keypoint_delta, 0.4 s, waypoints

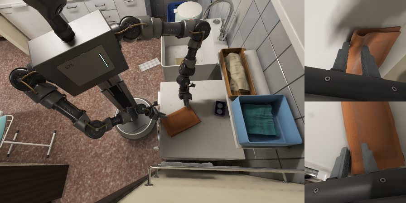R -29 1010 317, 77 63 -7, 36 -53 -76, 24. L 139 1011 396, 15 84 -52, 36 -53 -76, 23. Base. Camera 1042, -11 91 40, 99 12 0

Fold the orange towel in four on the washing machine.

R492499517 L492499517501501500501501500
